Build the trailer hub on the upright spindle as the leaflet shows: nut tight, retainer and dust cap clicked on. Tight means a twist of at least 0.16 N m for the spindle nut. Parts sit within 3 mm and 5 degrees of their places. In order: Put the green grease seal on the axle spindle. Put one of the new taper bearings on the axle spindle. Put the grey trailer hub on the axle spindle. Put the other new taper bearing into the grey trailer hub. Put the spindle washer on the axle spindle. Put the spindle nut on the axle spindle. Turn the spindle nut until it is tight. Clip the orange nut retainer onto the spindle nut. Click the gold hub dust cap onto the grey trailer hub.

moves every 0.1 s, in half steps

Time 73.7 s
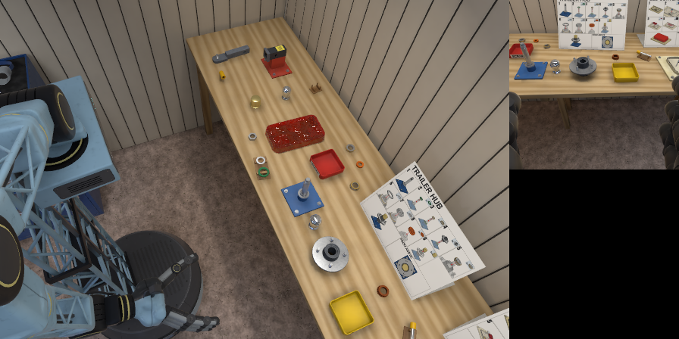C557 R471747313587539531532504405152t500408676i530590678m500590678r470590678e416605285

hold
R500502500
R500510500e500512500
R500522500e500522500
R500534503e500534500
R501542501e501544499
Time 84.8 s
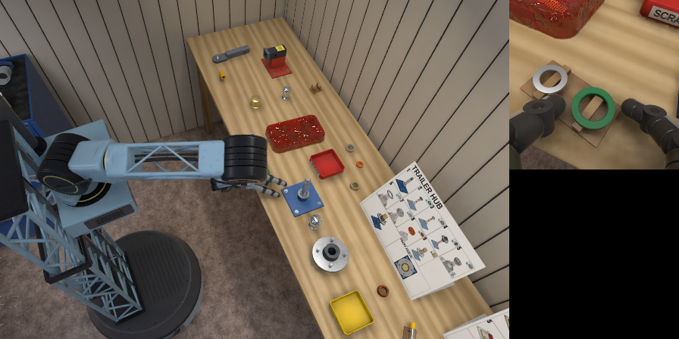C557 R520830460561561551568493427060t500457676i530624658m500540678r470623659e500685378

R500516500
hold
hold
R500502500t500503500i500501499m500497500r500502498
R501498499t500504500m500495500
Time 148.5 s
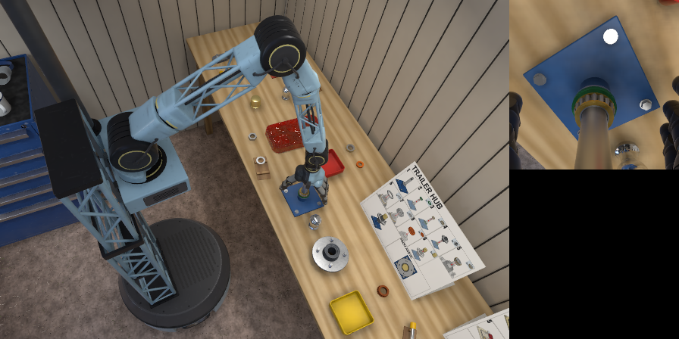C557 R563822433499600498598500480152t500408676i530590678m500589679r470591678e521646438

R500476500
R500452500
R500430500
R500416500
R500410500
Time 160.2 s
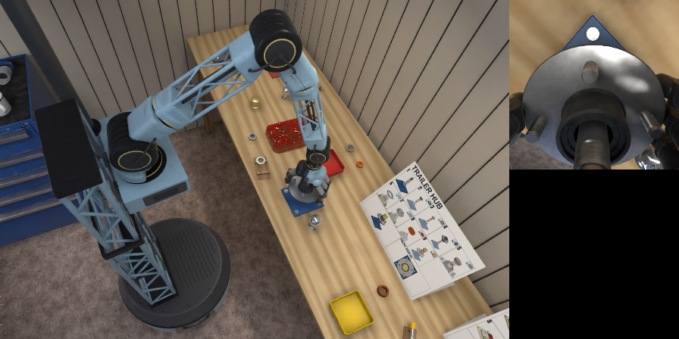C557 R563816432500600500589500455131t500421676i530570679m500576678r470572679e518641437

Rt500489502i500553482m500509502r500542489
Rt500487499i500544483m500513500r500547480
R500504500500502500500t500494500i500529484r500531484
Rt500498500i500513490r500516489
Rt500497499r500507494
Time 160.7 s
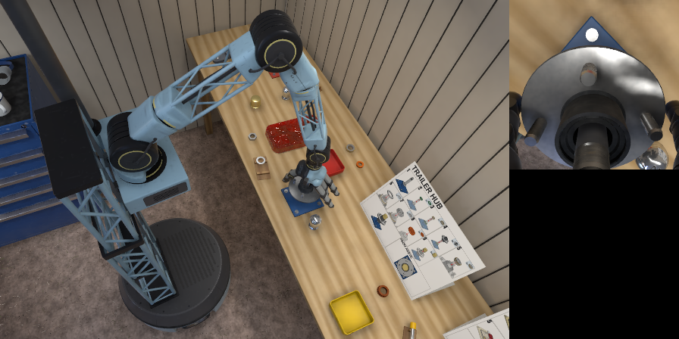C557 R563816433500600500589500454152t500410677i530622659m500590678r470621660e518641437

Rr500504496
R500486500t500502499m500497500
R500464500t500506500m500493500
R500438500t500510500m500490500
R499422499t500511499m500490499
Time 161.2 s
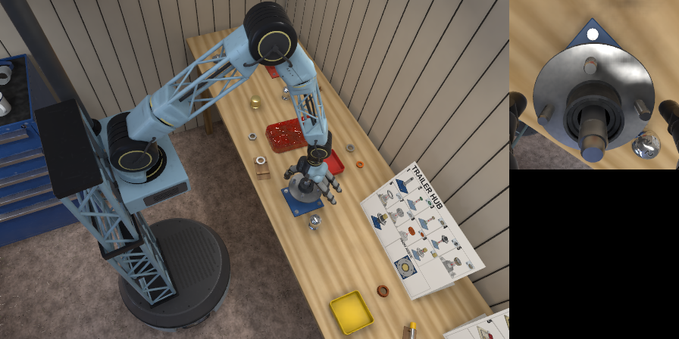C557 R563807433500600500589500454142t500416676i530625657m500581679r470624657e514636437

R501412499t500510499m500490499
R500410500t500508499m500490499
R511424515500500497500t500506500m500490500
R529452537498502490500t500506500m500489500
R550482561496502483500t500507500m500489500
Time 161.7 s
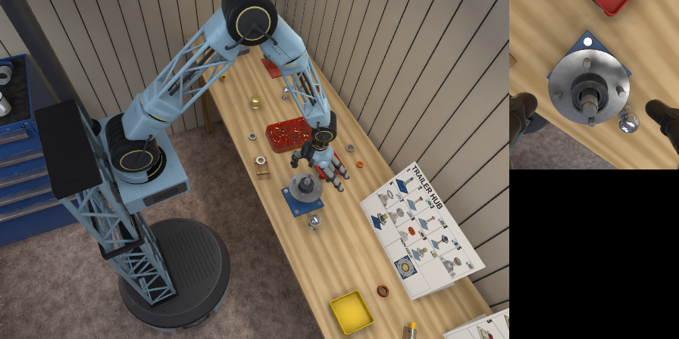C557 R567789437505600500588495453115t500427676i530625657m500566678r470624657e502624439

R564502576494504476500t500508500m500488500
R567512581497504473500t500508500m500488500
R568512582498504472500t500508500m500488500
R570512581498504472500t500508500m500488498
R571514582500504473500t500509500m500488493
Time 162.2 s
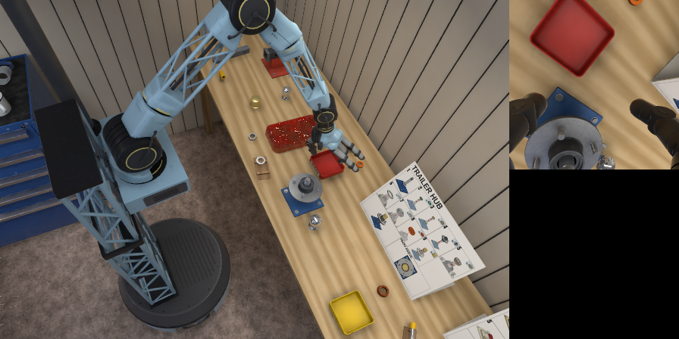C557 R586791458527596497583475450087t500437676i530625657m500548677r470624657e501630457

R571516582503504479500t500509500m500488488
R574516579505504486500t500510500m500489485
R575520578504504493500t500510500m500496493
R574526579504504501500t500509497m500497493
R572532578503504508500t500510492m500499497
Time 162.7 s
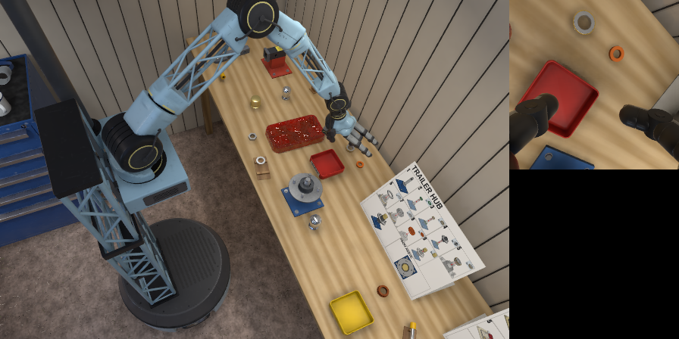C557 R605797479532595498579472446061t500451675i530625657m500535662r470624657e504645471

R572538572505504515500t500511487
R565546566504504520500t500511484
R558554555503504521500t500509495i500498502m500495498r500498502
R549558547503504521500t500498501i500500501m500501500r500501500
R539564535503504521500t500499499m500501500e557612478
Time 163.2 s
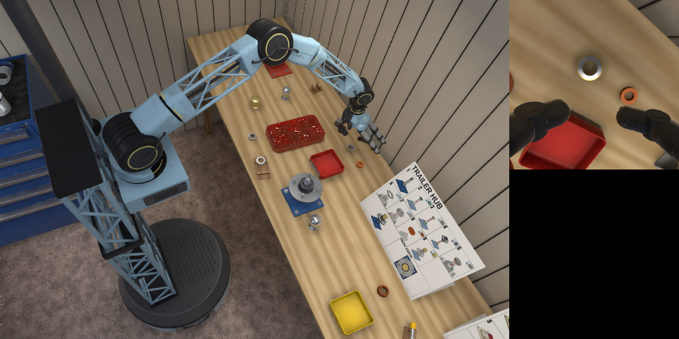C557 R621810494514599499581488442047t500462663i530625657m500533659r470625657e517673476

R530570527504504520500t500501497m500500501r500500499e560610460
R522570517502504518500t500504500i500497503m500493498r500496503e553608456
R515560508502504515500t500500498i500501499m500501500r500501499
R507542504502502510500t500500498r500503497
R501520501t500499497r500503497
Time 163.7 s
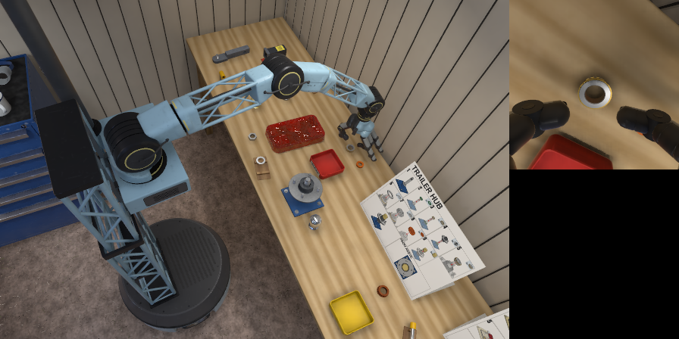C557 R625825498500600500580500440046t500464659i530624658m500533660r470620661e528699468

Rr500505496
hold
Rr500505496
Rr500505496
Rr500503497
R500500500
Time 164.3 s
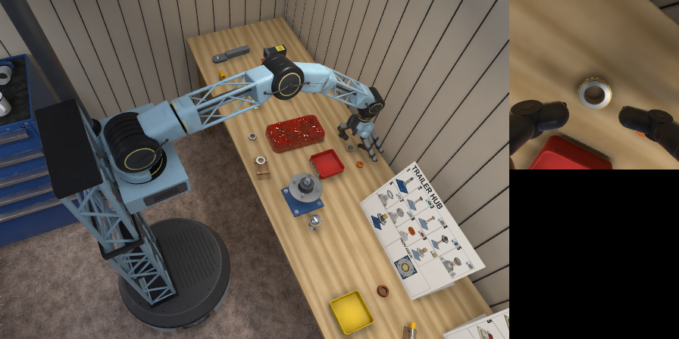C557 R625825498500600500580500440048t500463658i530625657m500535660r470624658e529699468

hold
Rr500503497
R500500500
hold
R500502500
R500516500
R501532501
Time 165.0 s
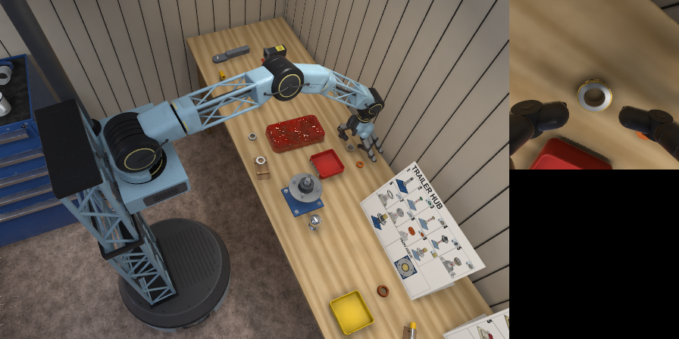C557 R625827498500600500580500440048t500463658i530625657m500535660r470622659e529701468

R503544500
R503546500
R500538500500500500500
R499528501
R500516500
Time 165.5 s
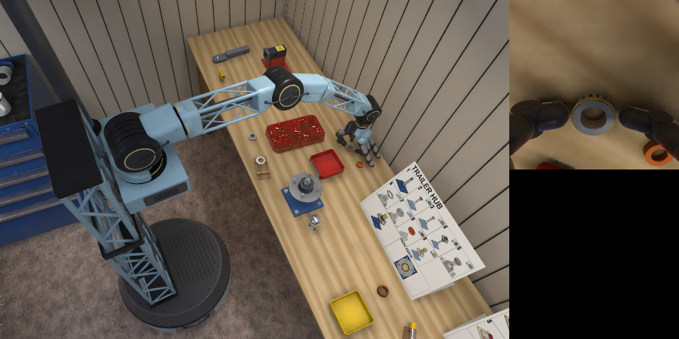C557 R625837498500600500580500440048t500463658i530625657m500535660r470622659e530711467

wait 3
R500504500m500500501
hold
hold
R500500500t500503500m500497501r500503498
R497498500t500505500m500496501
R497498500t500504500m500495500
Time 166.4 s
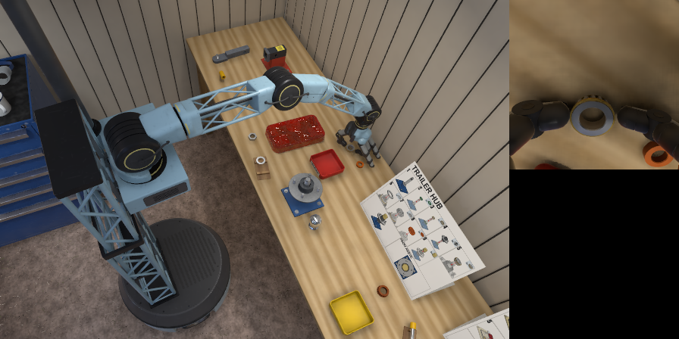C557 R625837498500600500580500440044t500465658i530625657m500532660r470623658e530711467

R499498501m500495500
Rm500499500
Rt500504499i500498502m500496498r500498502
Rt500507497i500494505m500491496r500493506
Rt500509497i500493506m500488495
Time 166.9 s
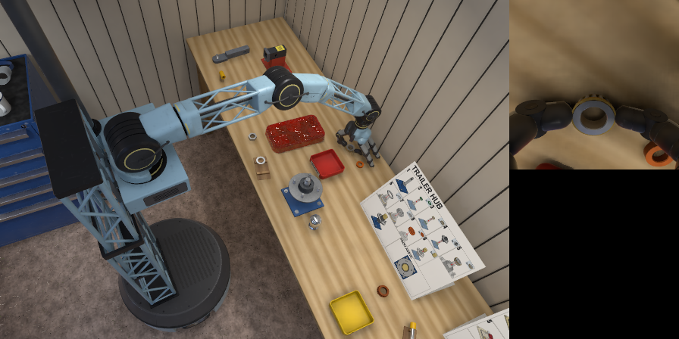C557 R625837498500600500580500440039t500467658i530623658m500530660r470623659e530711467

R501496499i500492506r500492506
R500480497i500492506m500488496r500492506
R497460497i500492506r500492506
R491442492503500494500i500492505r500492505e488418513
R483434483504498490500i500492505r500492505e481388512
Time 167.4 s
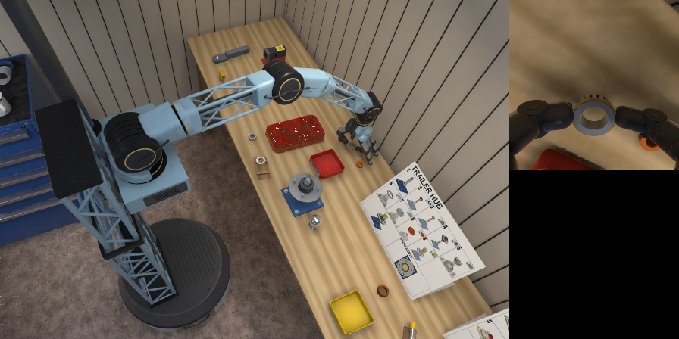C557 R624830497502600501580499440038t500468658i530612667m500529660r470611668e529701468

R477430474506498487500i500492505r500492505e476374506
R471436469506498484500i500492505r500492505e473374494
R467442465506498481500i500492505r500492505e471378487
R464444465507498480500i500493504r500493504
R458446457509500478500
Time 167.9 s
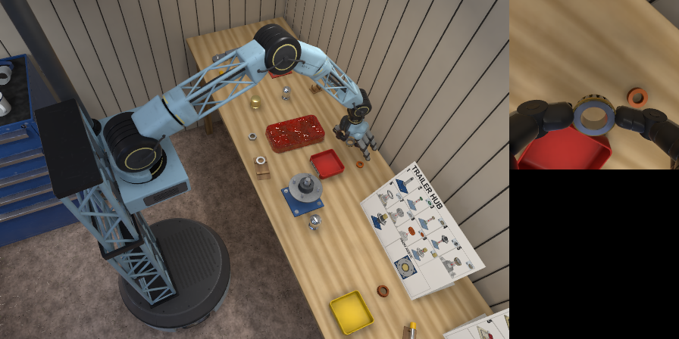C557 R617813490518598507580490441038t500468658i530600674m500529660r470599675e522669466

R452448449507500477500
R446446441507498477500
R438446434504498477500
R433448424503498481500
R429452423501498487500
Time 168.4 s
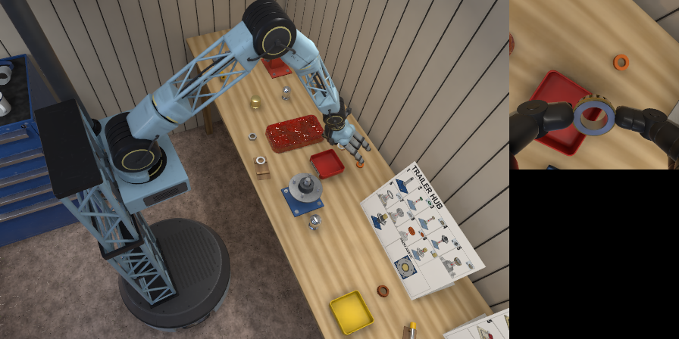C557 R602800474538592512577476441038t500468658i530598676m500529660r470597676e514641448

R430456422498498496500
R429460420495498503500
R429464420492498512500
R429468420491498519500
R432472418490498526500
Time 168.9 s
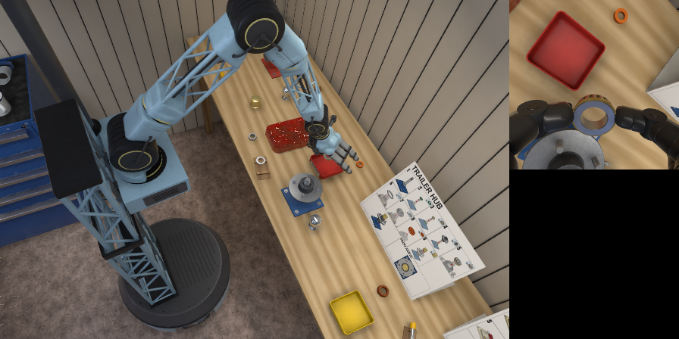C557 R583789453535593509579476444038t500468658i530598676m500529660r470597676e504625435

R431476415488498532500
R432480418488498535500
R433484419489498536500
R442492427492498533500
R454502440493498529500
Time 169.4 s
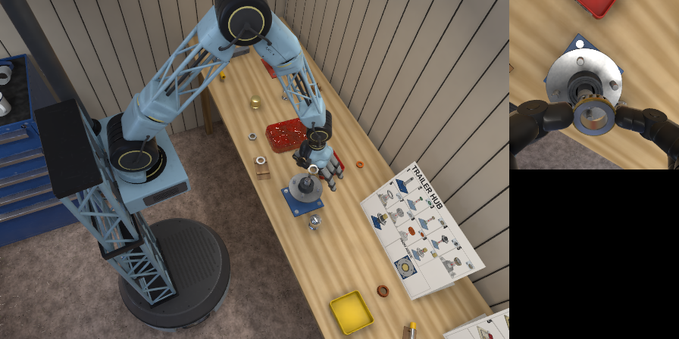C557 R564785432509600502585494447038t500468658i530598676m500529660r470597676e498618432

R470508462495498520500
R488506484
hold
hold
R500500500499500501500
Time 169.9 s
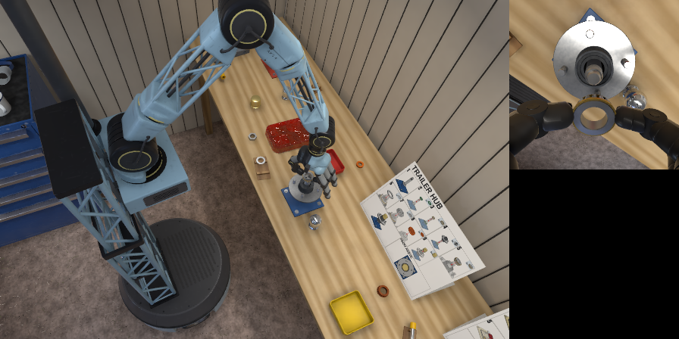C557 R560786427500600500586500448038t500468658i530598676m500529660r470597676e500619431

R503506505
R508520515499500501500
R511534523497500503500
R511542523
R508540518
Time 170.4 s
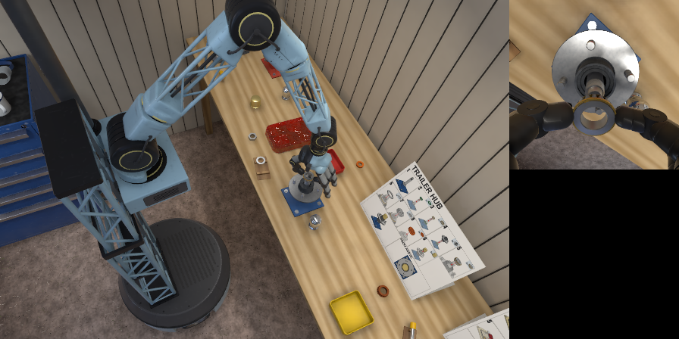C557 R562792431498600499586501448038t500468658i530598676m500529660r470597676e504625435

R505532507499500499500
R501526501
R497524500
R499524499
R499530499
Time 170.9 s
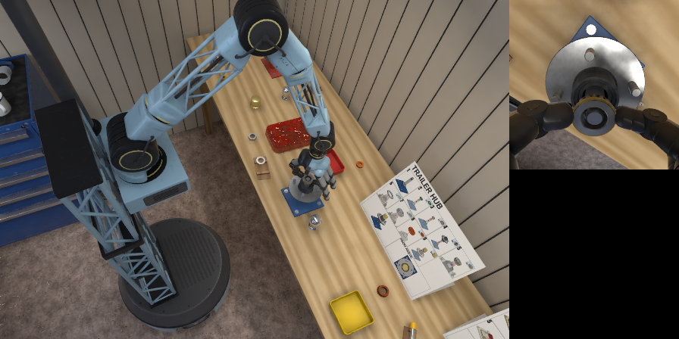C557 R563800432499600498585500448038t500468658i530598676m500529660r470597676e509630437

R500534500
R500530500
R499520501
R499510501
hold
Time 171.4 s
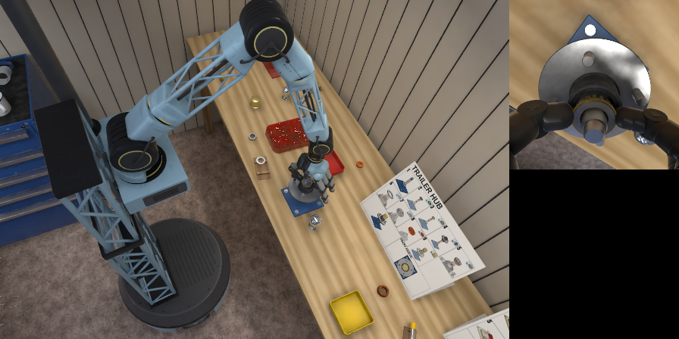C557 R563805432499600498586500448038t500469657i530598676m500530659r470597676e512634437

hold
Rt500504499m500493499
Rt500501500m500499500
Rt500499500m500500501
Rm500501500
Rt500498501
Rt500498501m500501501
R500506500t500496501m500503502
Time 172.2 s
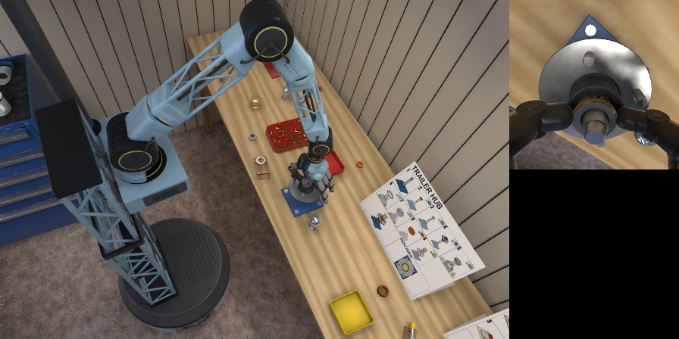C557 R563806432499600498586500448040t500468656i530598676m500531658r470597676e512634437

Rt500495501m500504502
Rt500495501
Rt500495502m500505503
Rm500505503
hold
Rt500496502m500506503
hold
Rt500496503m500507504
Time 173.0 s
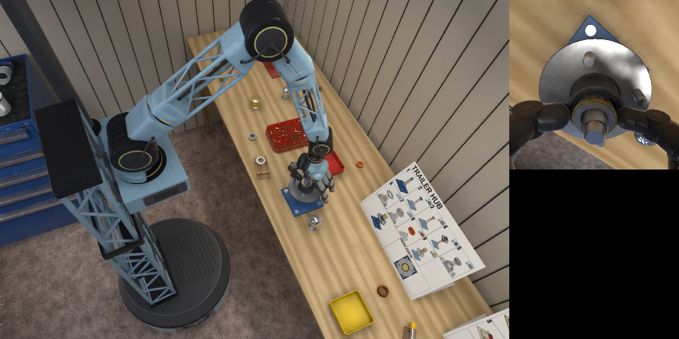C557 R563806432499600498586500448044t500464656i530598676m500532658r470597676e512634437

hold
Rm500507504
Rt500501499m500507504
Rt500503498
hold
hold
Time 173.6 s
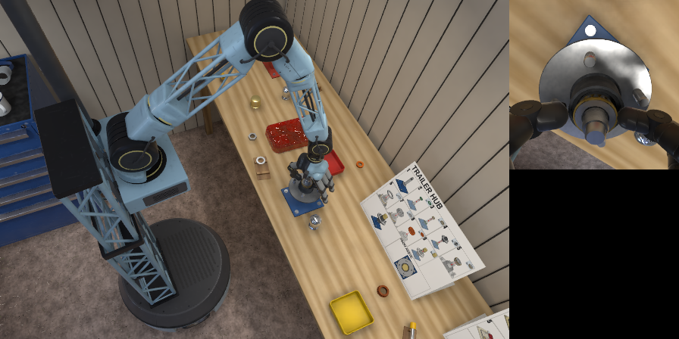C557 R563806432499600498586499448046t500463657i530598676m500533658r470597676e512634437

R501484499t500501500m500508505
R501458499
R500430500i500503498m500503502r500503498
R496418507503500500500i500515491m500496498r500515491
R488430535505500494500t500499500i500516490m500495497r500517490
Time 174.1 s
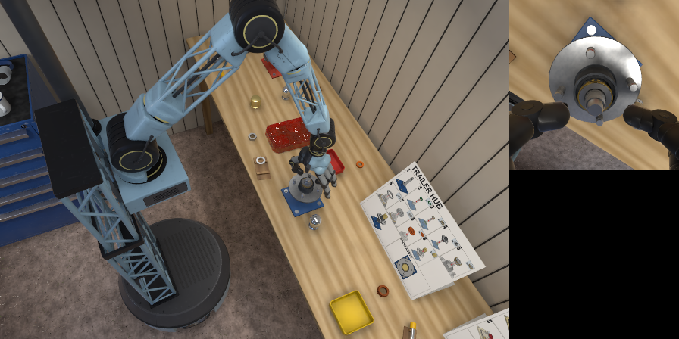C557 R562793433499600499586500448051t500464657i530601673m500539662r470601674e505625436

R477452565509500487500t500499500i500516490r500516490
R464474588514500481500i500514489m500498499r500514489
R456486597519500479500i500511491r500511491
R450498586522500482500
R451506576523500483500i500504496
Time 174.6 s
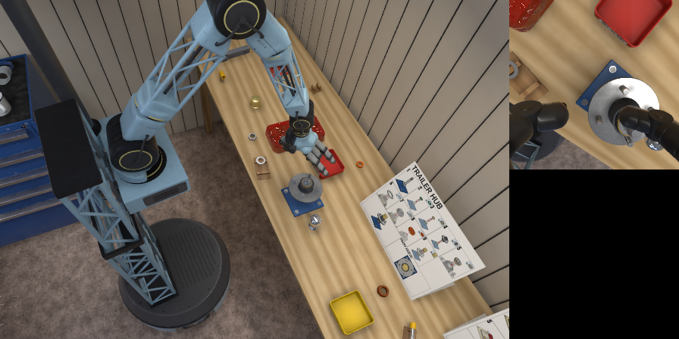C557 R553786454515598511585493448048t500463657i530622659m500535660r470623659e494615433

R443518570522500487500
R433528566519500490500r500501499
R428542562513498498500
R432552549502498507500i500501500
R437556540494500513500
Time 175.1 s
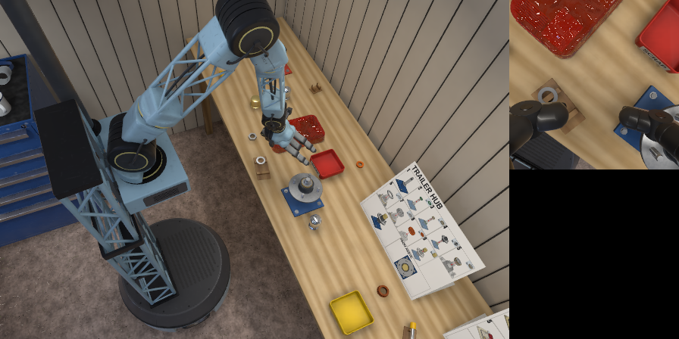C557 R537795470520596522585494448048t500463657i530625656m500535660r470624657e501620426

R446554530490500515500
R454552521488500513500
R460550515487500512500
R460554515485498511500
R463558515484498512500
